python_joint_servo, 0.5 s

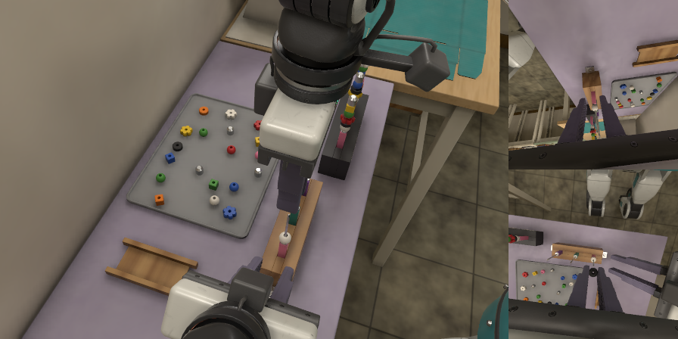R joints 108 38 -86 113 -71 98 -99, 380 -134 199, 0 0 -100, 8 100 0, 17. L joints 108 29 -117 112 -56 27 145, 384 -72 111, -5 -70 -71, 100 -7 -1, 28. Torso joints 304. Base. Camera 355 151 605, 14 -59 -79, -96 -27 3
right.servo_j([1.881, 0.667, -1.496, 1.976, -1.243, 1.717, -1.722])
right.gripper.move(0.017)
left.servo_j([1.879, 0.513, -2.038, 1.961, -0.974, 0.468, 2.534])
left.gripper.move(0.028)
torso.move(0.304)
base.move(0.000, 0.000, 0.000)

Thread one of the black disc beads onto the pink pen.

right.servo_j([1.841, 0.677, -1.516, 2.006, -1.286, 1.683, -1.712])
right.gripper.move(0.000)
